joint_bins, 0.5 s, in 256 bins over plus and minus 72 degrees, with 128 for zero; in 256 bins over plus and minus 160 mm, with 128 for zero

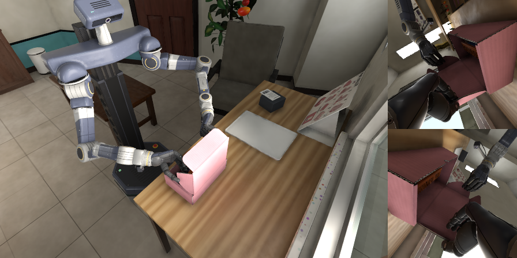R joints 33 41 -45 83 71 -39 -121, 684 -119 951, 98 5 -21, -5 100 0, 26, tips 16 11 124, 21 51 126, 4 53 126, -12 53 122, -27 55 109. L joints 47 77 -99 85 -16 0 10, 673 106 952, 98 -5 -21, 6 100 1, 0, tips 16 -32 123, 21 -43 123, 5 -44 123, -12 -45 121, -27 -49 109. Torso joints 501. Base. Camera 1030 -390 1621, -51 50 -70, 71 70 -2

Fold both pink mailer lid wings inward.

129 129 129 126 133 126 123 0 131 165 117 126 113 120 128 123 124 128 126 128 128 125 128 128 128 128 128 128 128 128 0 128 128 128 128 128 128 128 128 128 128 128 128 128 128 128 128 128 128 128
